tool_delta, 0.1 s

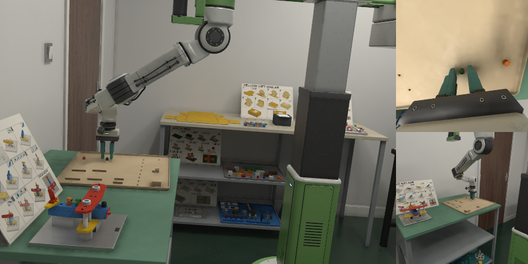R -368 503 1835, 1 100 0, -100 1 -6, 28. Base. Camera 528, 1 20 98, 100 -7 0

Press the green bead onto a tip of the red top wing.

R500500506499500500472 B500500500
